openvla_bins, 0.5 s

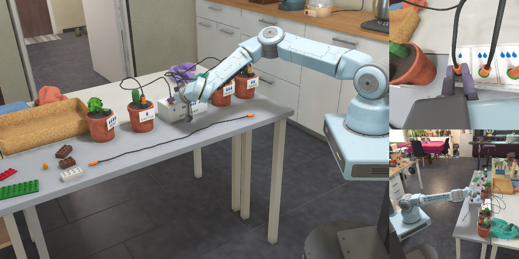R -95 -121 1594, -64 12 76, 69 -36 64, 12. Base. Camera 1484, -4 -89 -46

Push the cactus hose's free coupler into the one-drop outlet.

128 134 131 128 128 128 0 128 128 128
